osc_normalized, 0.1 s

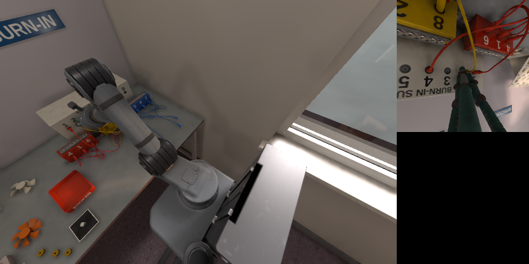R 763 94 151, 80 32 -50, -59 49 -64, 14. Base. Camera -17 110 726, 33 -47 -82, -82 -58 0

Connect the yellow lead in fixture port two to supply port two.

[-0.003, -0.001, -0.001, 0.000, 0.000, 0.000, 0.99, 0.000, 0.000, 0.000]
